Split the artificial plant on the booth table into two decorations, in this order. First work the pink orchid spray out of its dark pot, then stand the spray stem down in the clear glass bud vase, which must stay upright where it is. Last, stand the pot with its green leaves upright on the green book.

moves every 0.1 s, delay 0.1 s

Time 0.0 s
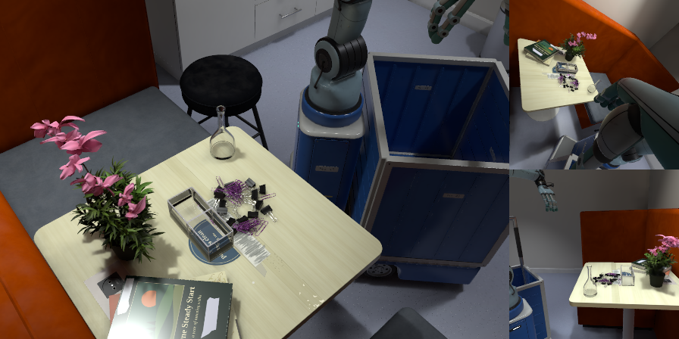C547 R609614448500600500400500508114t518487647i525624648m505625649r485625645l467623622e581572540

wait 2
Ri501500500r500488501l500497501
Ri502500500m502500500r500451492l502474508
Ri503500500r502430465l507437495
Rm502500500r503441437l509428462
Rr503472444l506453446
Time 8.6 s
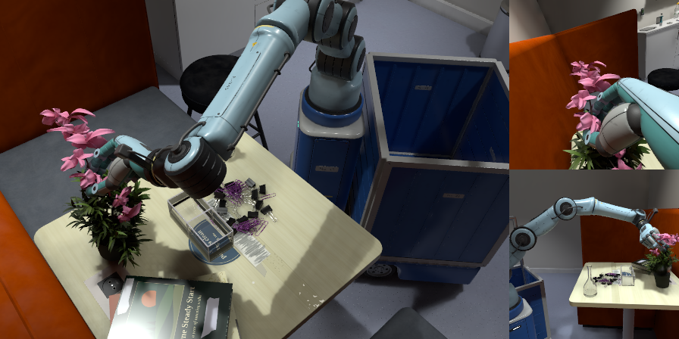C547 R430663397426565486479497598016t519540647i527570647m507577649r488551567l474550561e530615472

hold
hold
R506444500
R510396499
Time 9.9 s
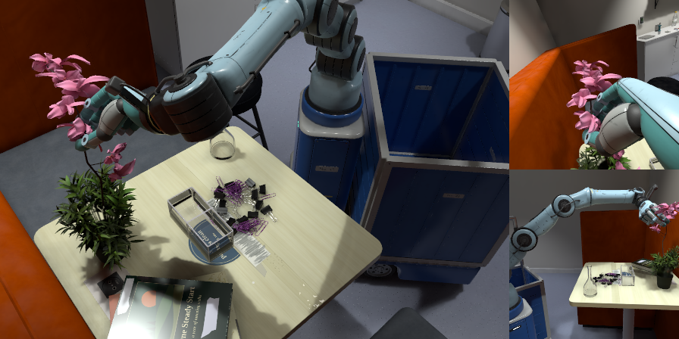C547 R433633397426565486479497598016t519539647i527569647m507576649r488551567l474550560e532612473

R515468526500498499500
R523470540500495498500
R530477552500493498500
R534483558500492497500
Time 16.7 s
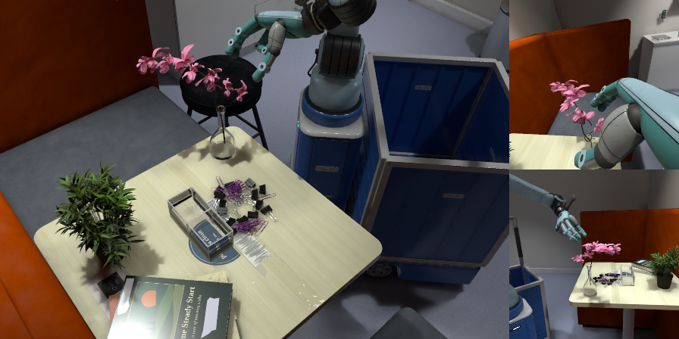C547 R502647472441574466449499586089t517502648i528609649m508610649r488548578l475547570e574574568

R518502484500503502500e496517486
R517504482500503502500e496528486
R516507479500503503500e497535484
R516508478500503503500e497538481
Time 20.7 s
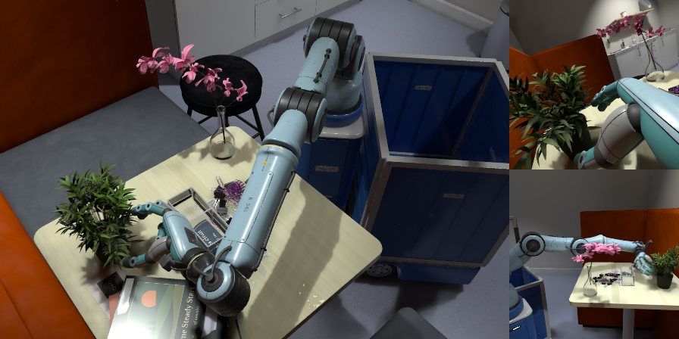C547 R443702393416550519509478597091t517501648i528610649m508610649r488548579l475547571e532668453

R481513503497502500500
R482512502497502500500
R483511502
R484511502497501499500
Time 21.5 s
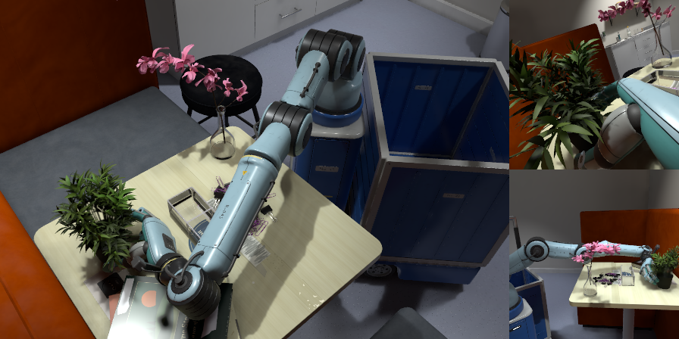C547 R432710395417552520513483598091t517501648i528610649m508610649r488548579l475547571e524677452

R492504501t501500500
hold
hold
hold
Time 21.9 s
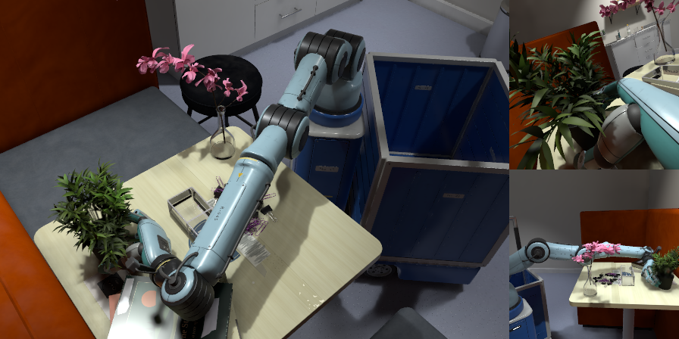C547 R430711395417552519513484598091t518501648i528610649m508610649r488548579l475547571e522679452

hold
R498500501i500497500m500497500
R497500501i500493500m500493500
R497500501i500490500m500490500
Ri500489500m500489500
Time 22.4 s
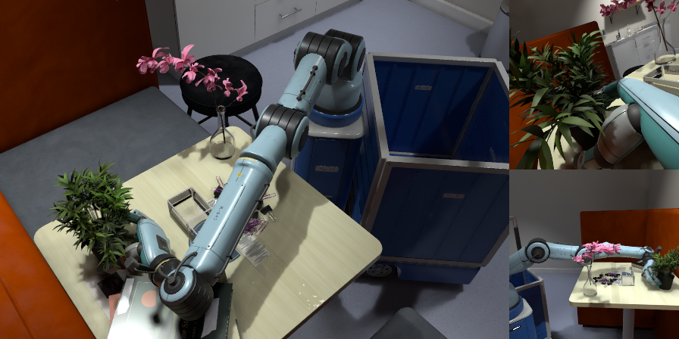C547 R429711395417552519513484598086t518501648i528605649m508605649r488548579l475547571e522680452

R499499500499501500500i500489500m500489500
Ri500501500m500489500
Rt500504501i500499500m500499500
Rt500514501i499496500m500499499r500501498l500500498
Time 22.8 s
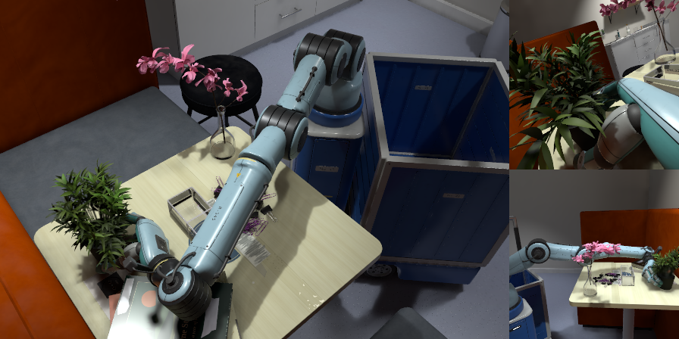C547 R429711395417552520513485598078t518501648i529600649m508593649r488548579l475547571e522680452

Rt500516501i499493500m500498499r500500496l501500497
Rt500510500
Rt500508499i499488499m500494499r500500496l501501497
Rt500509499i499487499m500493499r500500497l500501497
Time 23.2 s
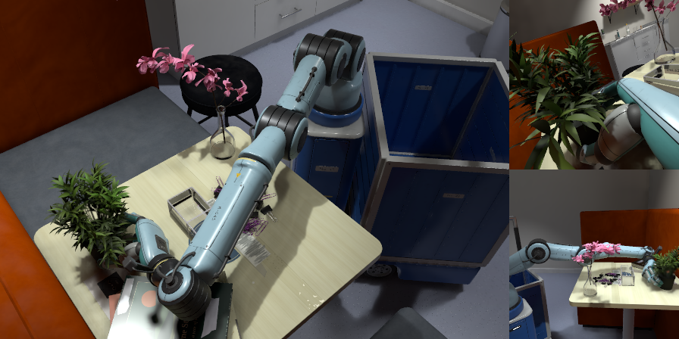C547 R429711395417552520514485598065t518512649i528598650m508592649r488548575l475547568e522680451

Rt500512499i499486499m500492499r500500497
Rt501516499i500486498m500493499r500501497l500501497
R500499501t501518498m500493499r500501497
R500490500t501519498i499486498l500501498e500488500
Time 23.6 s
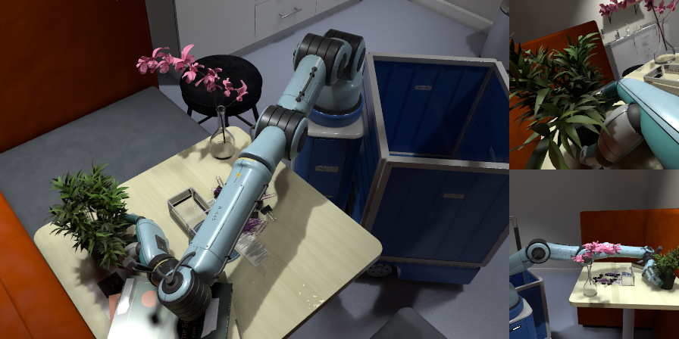C547 R429711395417552520514485598062t518511648i529594649m508588649r488549571l475548564e522680452

R501479499t501520498m499493498r500501498l500501498e500477499
R506465494e503468496
R513457488500499500500t503522498i499485498m500492498r499501498l500501498e507467494
R525458478500493500500e518466495
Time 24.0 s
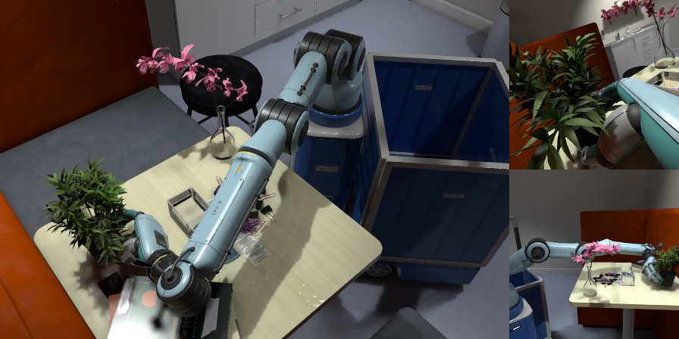C547 R429705394417552520514485598062t516511648i528594649m507588648r489549569l474549562e522675451

R536464468500487500500t504522498r499501498e528466498
R545473460500482500500e536467500
R550481456500480500500e539474501
R551489454500479500500e539481501
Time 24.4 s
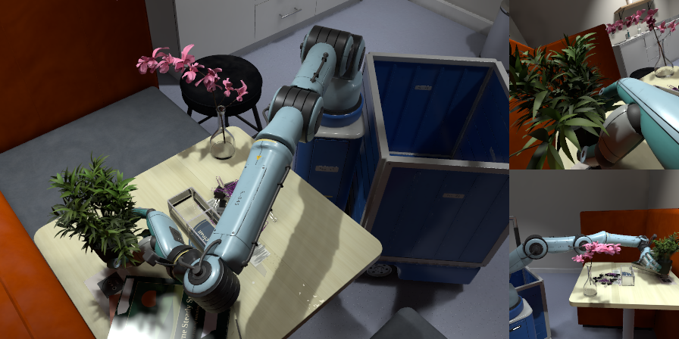C547 R442694382415552506498485599062t517511648i529594649m508588648r488550567l474550561e532663450

R552494454500479500500
R552498453500478500500
R551502454500479500500
R546505458500483500500
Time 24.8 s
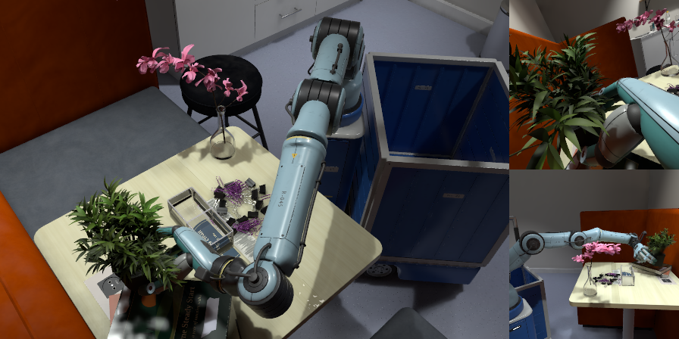C547 R456693368415552489478484596062t517511648i529594649m508588648r488550567l474550561e541659450

R539508464499488500500
R529511473
R520513481t505522498r500501499
R512513489500499500500
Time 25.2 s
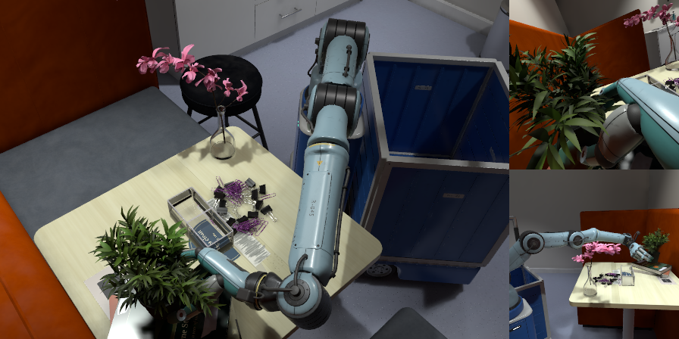C547 R467696356417552479466485593062t517511648i529594649m508588648r488550567l474550561e549660448

R507511494
R503509498
R501505499
R501503500
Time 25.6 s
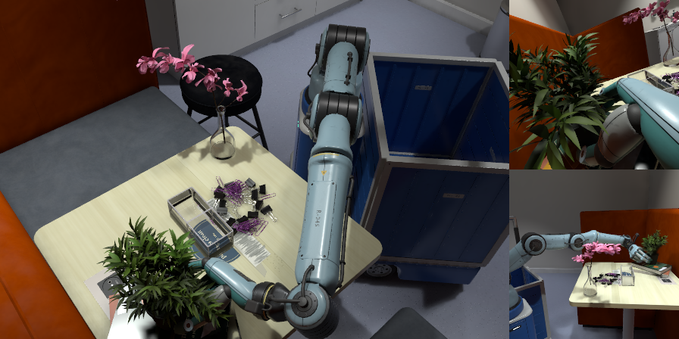C547 R470699354418552478466484593062t518511648i529594649m508587648r488551566l474550560e550664445

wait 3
R500501501t501511499i499492499m500497499
R501501501t499500500i499500500m500500501
Rt500499500i500501500m500501500
Rm500501500
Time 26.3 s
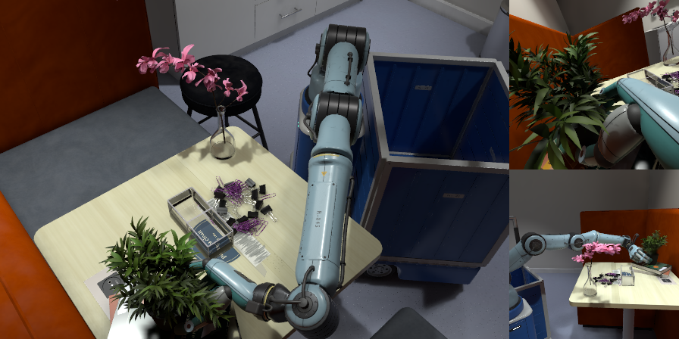C547 R470700354417552478466485593063t519510648i529595649m508588649r488551566l474550560e550664445

Rt500499500i500501500m500501499
R501500500i500501500m500502500
R506499502t500495500i500505500m500505500r500500501
R513498504t499493500i500508500m500512501r500499502l500499502
R524494507t499492500i500511500m500517501r500498507l501497506
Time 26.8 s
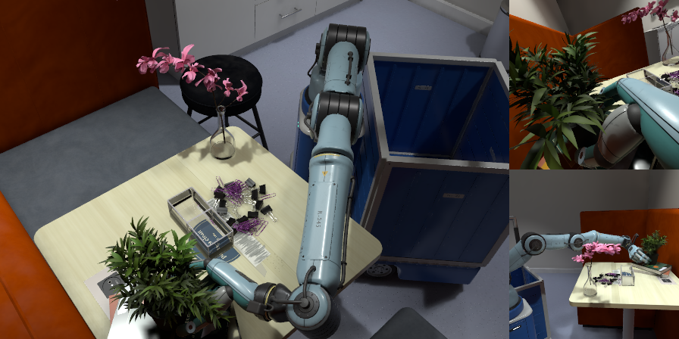C547 R471700354418552478466485593071t519506648i529599650m508592649r488551567l474550561e550664446

R534491509t499493500i500510500m500516500r500498505l500498504
R544484512t499496500l501498506
R550477514t499500500r500498504l501499505e526476516
R551470514t500502500l501499505e526475517
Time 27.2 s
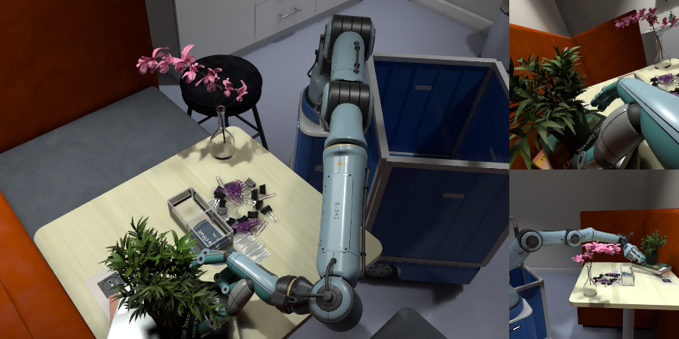C547 R481697357418552478466485593094t518498648i529610650m508610649r488548573l474547567e555659448

R546467513t500503500r500499503l501500502e523476516
R532474509r500500502l500500501
Rt500501500
R507494502r500501502
